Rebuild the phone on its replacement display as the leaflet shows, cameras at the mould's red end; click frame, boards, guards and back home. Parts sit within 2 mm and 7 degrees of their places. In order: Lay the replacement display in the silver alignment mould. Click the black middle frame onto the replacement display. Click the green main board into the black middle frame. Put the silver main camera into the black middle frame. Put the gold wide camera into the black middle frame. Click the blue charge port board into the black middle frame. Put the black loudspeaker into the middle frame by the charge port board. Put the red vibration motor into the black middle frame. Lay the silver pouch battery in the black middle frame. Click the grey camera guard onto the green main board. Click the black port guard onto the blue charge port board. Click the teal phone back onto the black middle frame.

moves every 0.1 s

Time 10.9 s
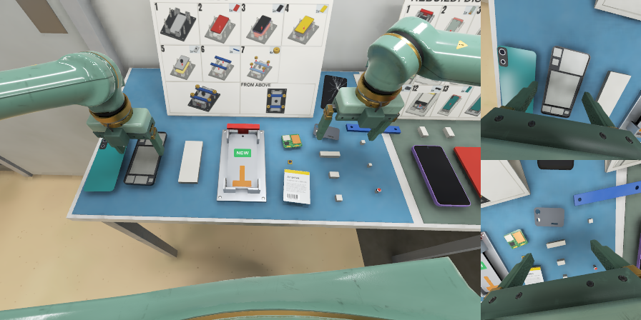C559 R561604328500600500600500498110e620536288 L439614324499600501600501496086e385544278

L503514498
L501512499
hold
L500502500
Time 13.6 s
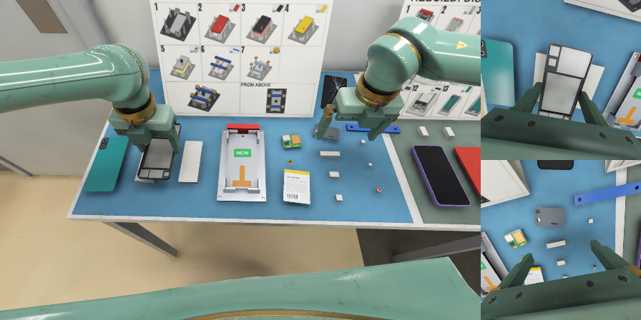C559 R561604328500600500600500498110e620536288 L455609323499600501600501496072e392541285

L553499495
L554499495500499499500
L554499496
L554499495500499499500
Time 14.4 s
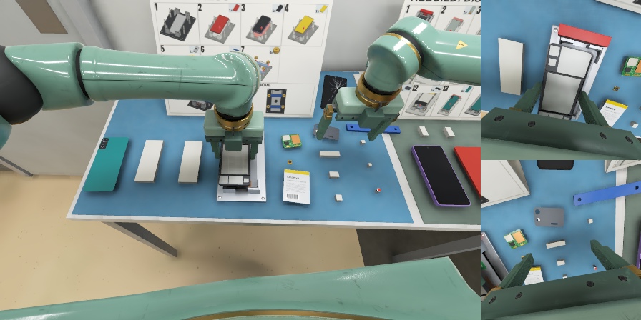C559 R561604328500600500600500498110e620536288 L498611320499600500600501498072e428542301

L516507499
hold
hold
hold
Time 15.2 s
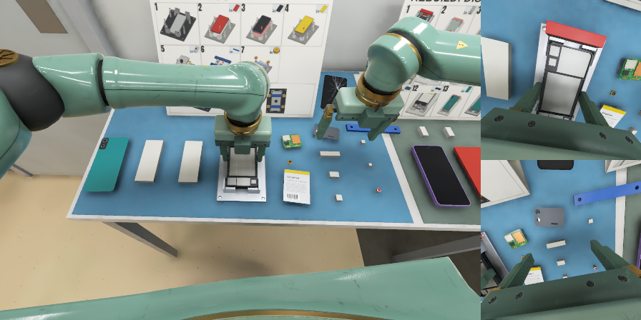C559 R561604328500600500600500498110e620536288 L501615321499600501600501498072e433545301

L500506500
hold
hold
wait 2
L500498499
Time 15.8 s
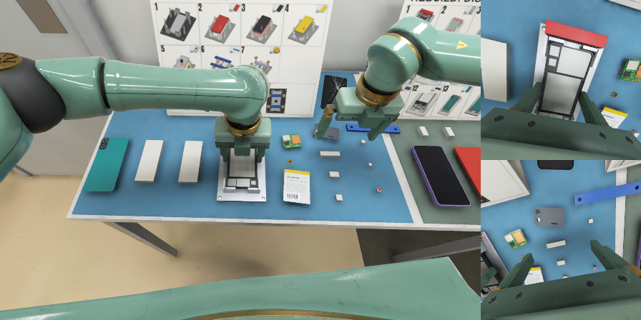C559 R561604328500600500600500498110e620536288 L501616321499600502600501498072e433546301

L500496499499500499514
L500496499499500499511
L500498499500500500500
hold
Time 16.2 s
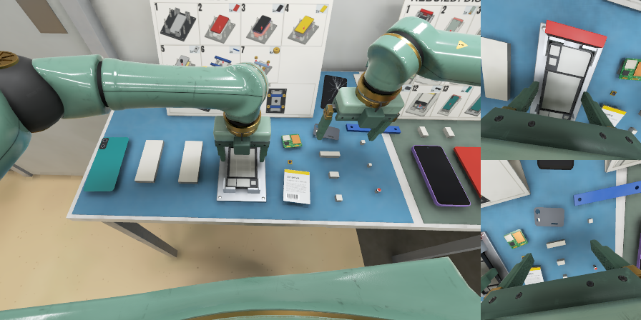C559 R561604328500600500600500498110e620536288 L501615321500600501600500498083e433545301

hold
L499499500
hold
hold
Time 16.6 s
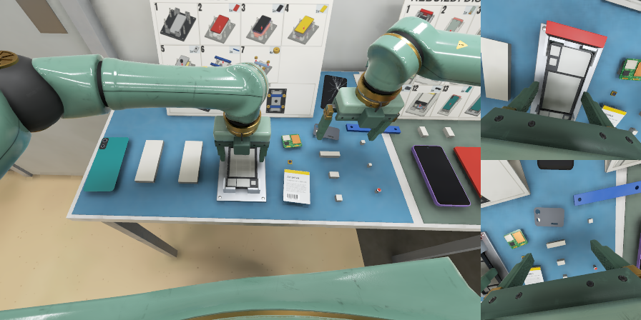C559 R561604328500600500600500498110e620536288 L500615321500600501600501498083e433545301

hold
R487501503500498500460 L493488500
R473503506500496500460 L483477500
R463505508501495500462 L467481500e468490496
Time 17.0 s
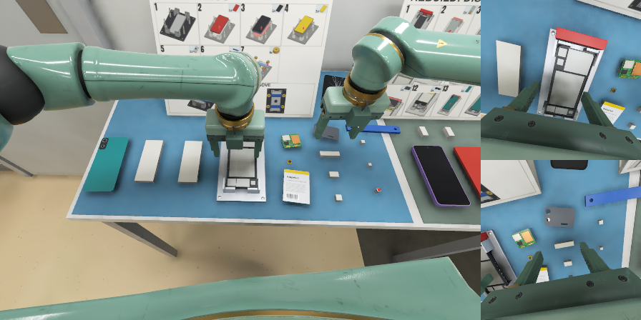C559 R554605330500600500600500502070e616537292 L496609321500600502600500498083e429542301

R459506508501494500500 L455492499
R458507508500494500500 L449497499
R461508507500494501500 L448497499
R472512505500496501500 L448497499
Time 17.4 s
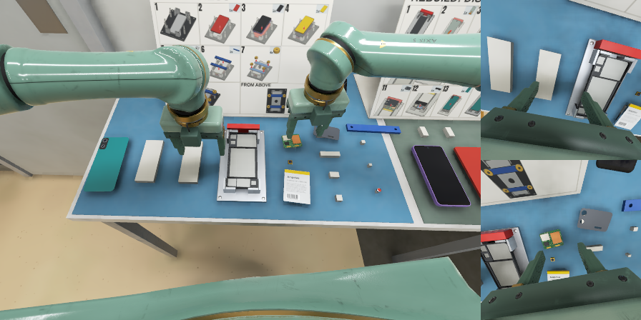C559 R537609333500600500599500511063e603540302 L474608321500600502600500498083e410540296

R484515503 L448497499
R494510501501499500500 L448497499
L448498499499500501500
L449498499
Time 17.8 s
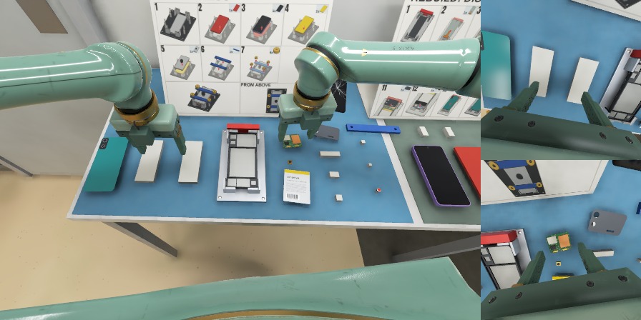C559 R534613334500600500599500512063e599542304 L452607320500600501600500498083e392539286

L449498499
R500500500 L448497499
L448497499
L449497499
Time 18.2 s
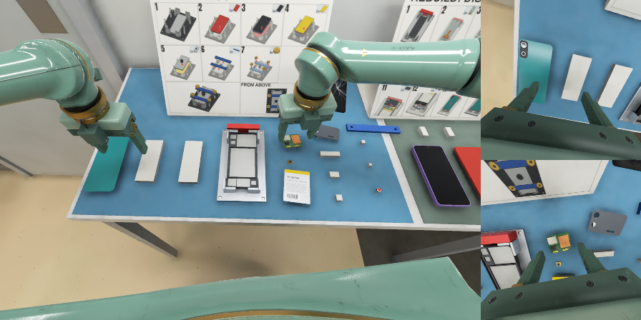C559 R534613334500600500599500512063e599542304 L430605320500600501600500498083e379538273

L452498500
L461498500
L472498499
L486498499
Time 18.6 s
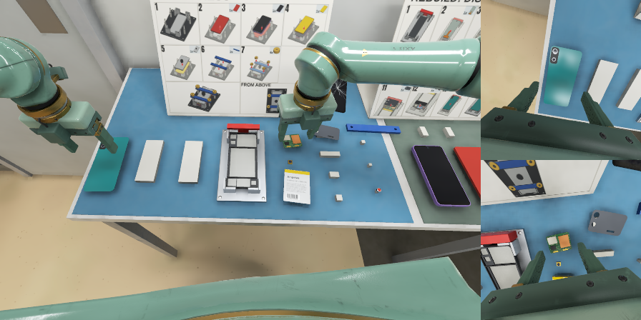C559 R534613334500600500599500512063e599542304 L415605320500600500600500498083e373537263

L495499500
hold
hold
R499507497499500500500
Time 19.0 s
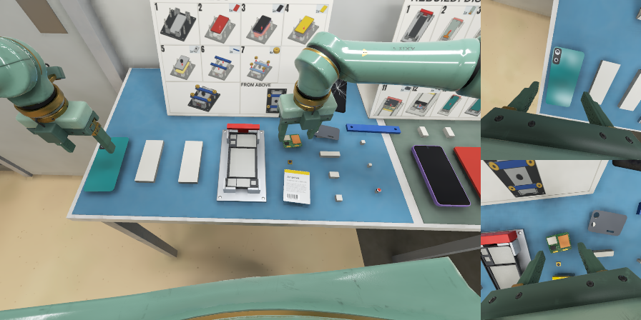C559 R534613334500600500599500512063e599542304 L415605320500600500600500498083e372537262

R499513496
R499515497499500500500
R500512498
R500507499
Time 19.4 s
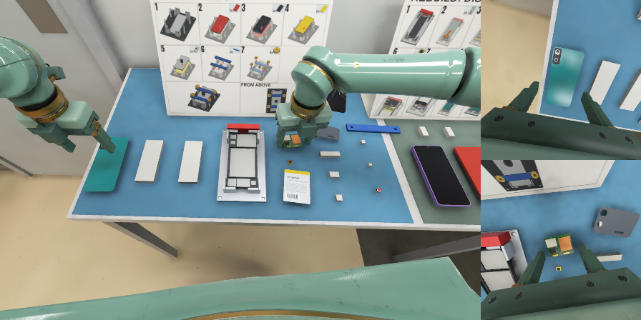C559 R534619333500600499599500512063e598545304 L415605320500600500600500498083e372537262

hold
hold
R500499499500500500497
hold
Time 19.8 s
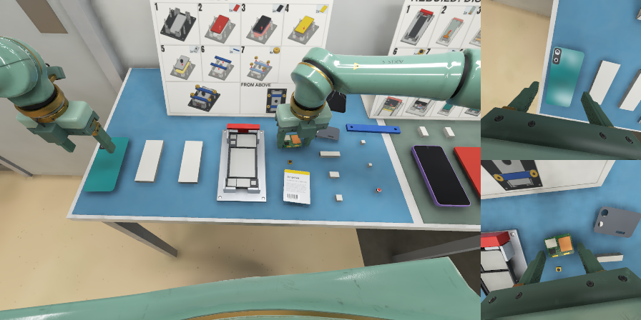C559 R534619333500600499599500512060e598546304 L415605320500600500600500498083e372537262

R500500500500500500497
R500500500
R500499499500500500497
R500499499
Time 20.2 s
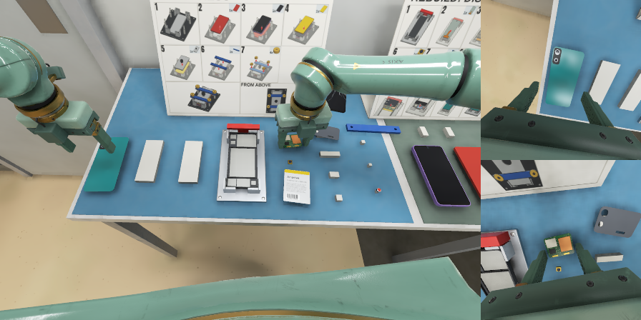C559 R534619333500600499599500512055e598546304 L415605320500600500600500498083e372537262

R500500500500500500497
R500500500
R500499499500500500497
R500499499
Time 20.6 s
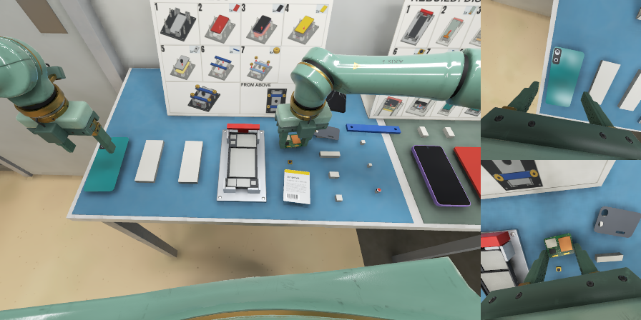C559 R534619333500600499599500512049e598546304 L415605320500600500600500498083e372537262

R500500500500500500497
R500500500
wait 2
R500489500500500500495
R499479499
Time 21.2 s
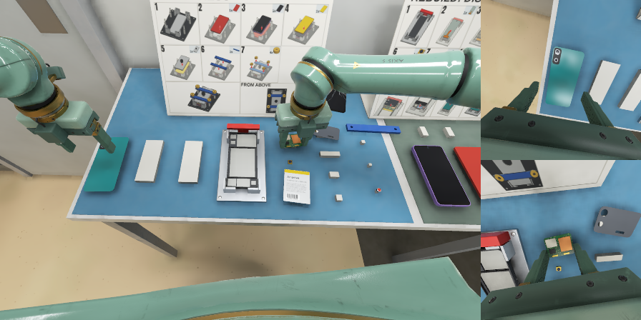C559 R534618333500600499599500512048e598545304 L415605320500600500600500498083e372537262

R490475499500501500500
R479477498500503500500
R466485498500504500500
R457494497500506500500
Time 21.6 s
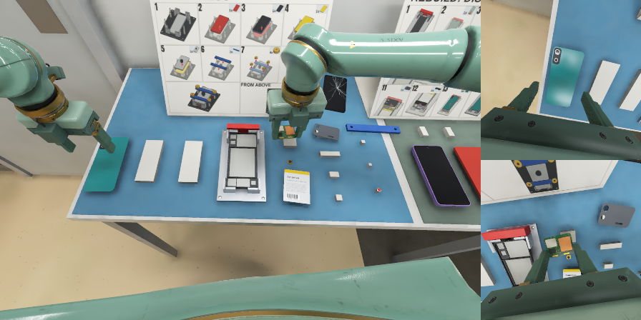C559 R525609332500600499600500508048e593541308 L415605320500600500600500498083e372537262

R452499497500506500500
R454501496501506501500e461509511
R463505496501505501500e467511507
R475509497501503501500e477511503
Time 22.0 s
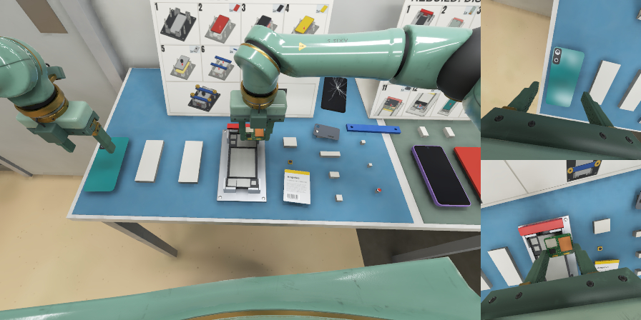C559 R507609331500600499600500500048e577544313 L415605320500600500600500498083e373537262

R487507499
R496502500500501500500
R500500500
R500499500500500500500
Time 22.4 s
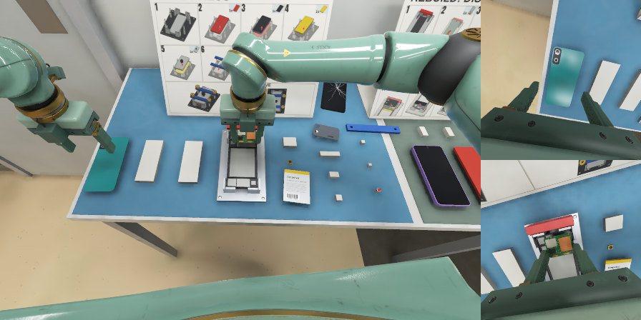C559 R503611331500600499600500498048e573546313 L415605320500600500600500498083e372537262

R500501499
R501505499
R502509499
R501507499
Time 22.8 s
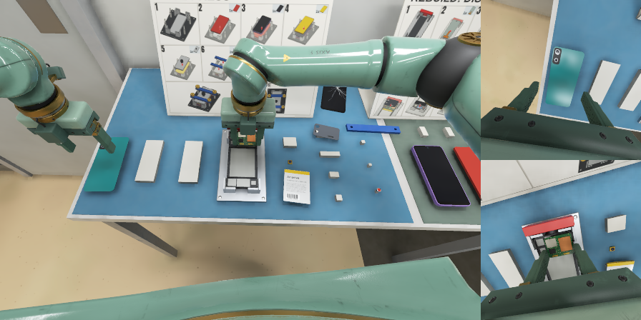C559 R504614330500600499600500498048e573547313 L415605320500600500600500498083e372537262

R500503499500500501514
R500500499500500500504
R501499500500500500500
R500499500
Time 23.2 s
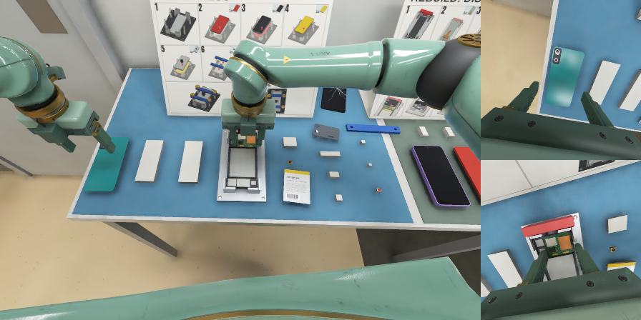C559 R504614331500600499600500498052e573547313 L415605320500600500600500498083e372537262

hold
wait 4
R500497500
R500495501
R500496505
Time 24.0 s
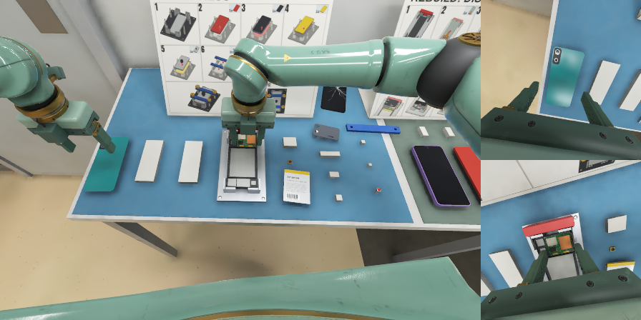C559 R504613331499600499600501498052e573547313 L415605320500600500600500498083e372537262

R500498510
R499499508
hold
R500499500
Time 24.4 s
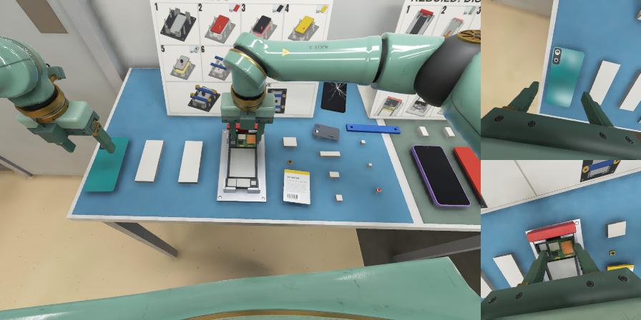C559 R503613334499600499600501498052e572546313 L415605320500600500600500498083e372537262

R501499500500500500460
R501499500500500500460
R500500499500500500460
hold
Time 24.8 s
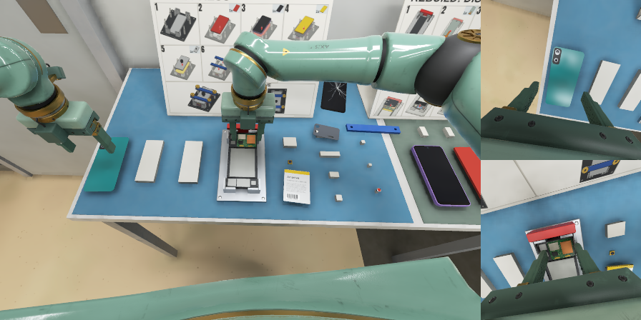C559 R503613334499600499600501498049e572546313 L415605320500600500600500498083e372537262

hold
R500499500500500500465
hold
hold
R500500499
